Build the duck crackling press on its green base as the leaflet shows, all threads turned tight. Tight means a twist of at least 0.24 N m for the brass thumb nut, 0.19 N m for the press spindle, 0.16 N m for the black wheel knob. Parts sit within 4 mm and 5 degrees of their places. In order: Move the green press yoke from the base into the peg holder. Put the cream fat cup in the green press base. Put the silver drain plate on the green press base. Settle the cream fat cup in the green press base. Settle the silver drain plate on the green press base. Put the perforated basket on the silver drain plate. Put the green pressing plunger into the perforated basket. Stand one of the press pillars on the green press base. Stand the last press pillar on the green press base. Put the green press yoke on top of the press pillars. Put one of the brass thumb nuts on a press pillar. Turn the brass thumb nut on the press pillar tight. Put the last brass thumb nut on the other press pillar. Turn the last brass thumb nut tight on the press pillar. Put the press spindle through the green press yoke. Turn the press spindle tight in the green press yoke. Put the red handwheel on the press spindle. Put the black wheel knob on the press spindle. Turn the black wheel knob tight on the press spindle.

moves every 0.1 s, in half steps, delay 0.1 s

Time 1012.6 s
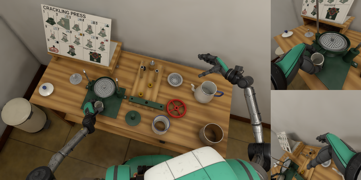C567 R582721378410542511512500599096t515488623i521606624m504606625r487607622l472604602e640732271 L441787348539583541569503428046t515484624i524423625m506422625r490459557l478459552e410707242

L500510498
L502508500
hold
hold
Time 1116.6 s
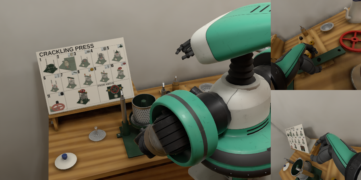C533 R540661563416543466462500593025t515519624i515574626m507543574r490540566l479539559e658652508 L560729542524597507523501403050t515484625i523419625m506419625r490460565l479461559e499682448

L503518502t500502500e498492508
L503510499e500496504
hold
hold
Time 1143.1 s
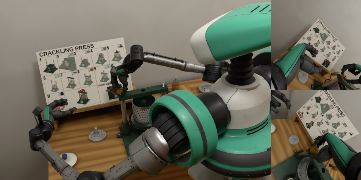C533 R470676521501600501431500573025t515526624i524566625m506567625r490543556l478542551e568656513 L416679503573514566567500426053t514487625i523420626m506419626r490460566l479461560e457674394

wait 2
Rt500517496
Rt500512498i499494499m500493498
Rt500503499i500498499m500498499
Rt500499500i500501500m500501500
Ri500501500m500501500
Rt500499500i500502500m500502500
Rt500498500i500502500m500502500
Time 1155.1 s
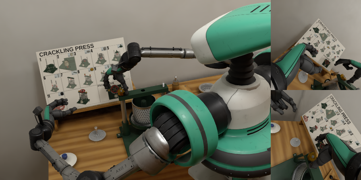C533 R464678524500600500419500559090t511492623i524596625m506596626r490540566l479539560e569641520 L416679503573514566567501426053t514487625i523420626m506419626r490460566l479461560e457674394

R500500496t502504501
hold
hold
hold
R489498508
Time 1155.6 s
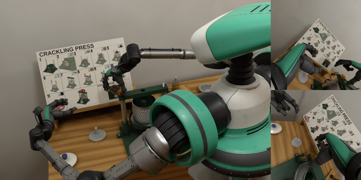C533 R464678523500600500419500559084t515497624i524596625m506596626r490540566l479539560e569641519 L416679503574514566567500426053t514487625i523420626m506419626r490460566l479461560e457674394

R476498514
R472498514
R474500510t500502500
R478500515t499505501
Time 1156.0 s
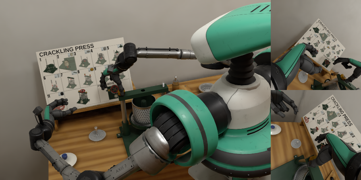C533 R460678524500600500419500559088t516493624i524596625m506596626r490540566l479539560e565641517 L416679503573514566567500426053t514487625i523420626m506419626r490460566l479461560e457674394

R484500525t498507501
R494498531t497509502
R504500534t494509501
R516500532t490509501
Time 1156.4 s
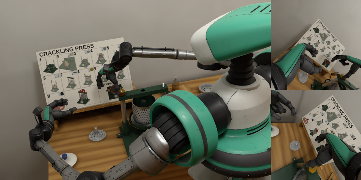C533 R456678527500600499419500559088t523493624i524596625m506596626r490540566l479539560e562640514 L416679503573514566567501426053t514487625i523420626m506419626r490460566l479461560e457674394

R526502531
R534504521
R540506511t479496499
R537508491t480488498
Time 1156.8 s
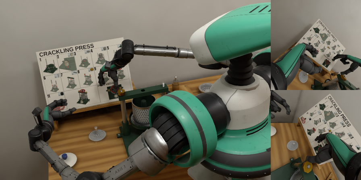C533 R459677531500600500420500560070t524512625i524596625m506596626r490540566l479539560e565640517 L416679503573514566567500426053t514487625i523420626m506419626r490460566l479461560e457674394

R531508478t484481498
R518506464t492478497
R505498462t500485498
R496500466t508497500e497496498
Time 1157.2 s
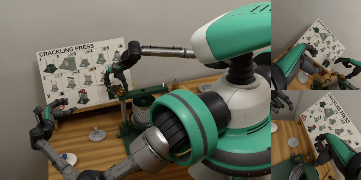C533 R465678528500600500420500559083t504499624i524596625m506596626r490540566l479539560e570642520 L417679504574514566567500426053t514487625i523420626m506419626r490460566l479461560e457674394

R492500473t511502502
Rt509505502
R498498495
hold
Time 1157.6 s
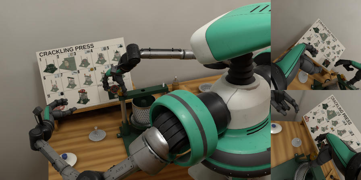C533 R463678523500600500419500559086t513496624i524596625m506596626r490540566l479539560e569642519 L416679503574514566567500426053t514487625i523420626m506419626r490460566l479461560e457674394

hold
hold
hold
hold
R505498498500492500500t501504500i500495500m500495500
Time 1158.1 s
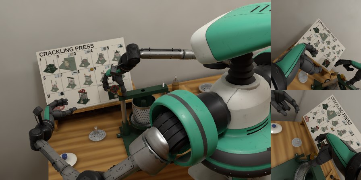C533 R463678522500600500419500559085t514497625i524596625m506596626r490540566l479539560e568642519 L416679503573514566567500426053t514487625i523420626m506419626r490460566l479461560e457674394

R510496499500480500500t501510500i500489500m500490500
R515496497500470500500t500510500i500488500m500489500
R518498496500460500500t500510500i500488500m500488500
R518500496500450500500t500510500i500489500m500488500
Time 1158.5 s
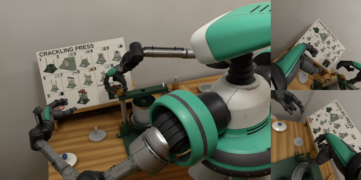C533 R466678522500600500411500546064t515506625i524585625m506586626r490540566l479539560e571642521 L416679503574514566567500426053t514487625i523420626m506419626r490460566l479461560e457674394

R516502495500442500500t500509500i500495500m500495500
R514502496500438500500t500503500
R511500497500440500500t500509499i499493499m500493498r500500499l500500499
R507500499499452502500t500500499i500497500m500497500r500499500l500501500
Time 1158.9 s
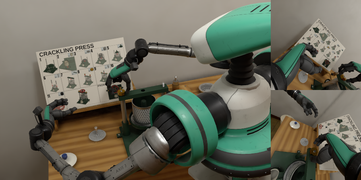C533 R469678521500600501400500505049t515515625i524578625m506579626r490540566l479539560e576644523 L416679503573514566567500426053t514487625i523420626m506419626r490460566l479461560e457674394

R505502498497468501500t500504499i500497500m500497499r500499500l500501500
R503500499498484499500t500499500i500502500m500502500r500500501l500500501
R502498501500494500500m500501500
R500498500i500501500
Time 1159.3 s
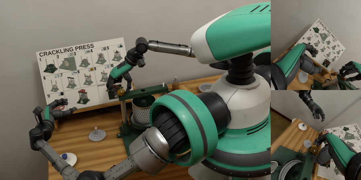C533 R470678521500600500401500485042t515518624i524575625m506575625r490540566l479539560e576646523 L416679503573514566567500426053t514487625i523420626m506419626r490460566l479461560e457674394

hold
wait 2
Rt500505500i500495500m500495500
Rt500511500i500489500m500489500
Rt500512500i500488500m500488500
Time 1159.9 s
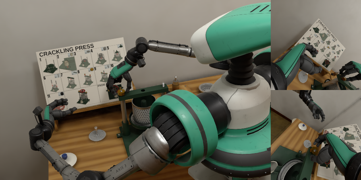C533 R470678521499600500401499485038t515520624i524573625m506573625r490540567l479539560e576646523 L416679503574514566567500426053t514487625i523420626m506419626r490460566l479461560e457674394

Rt500501500i500489500m500489500
Rt500506498i499500499m500500498r500500499l500500499
Rt501517495i499497498m500496496r500500497l500500497
Rt502523493i499496497m500495496l501500497
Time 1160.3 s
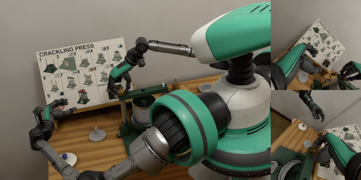C533 R469678521500600500401500485028t515523624i524564625m506566625r490540566l478539559e576646523 L416679503573514566567500426053t514487625i523420626m506419626r490460566l479461560e457674394

Rt501521494i499495498r500500497
Rt501521494i499493498m500492497r500500497l501501497
Rt501523493i498491497m499490496r500500497
Rt501524492i499490497m499489496r500500497
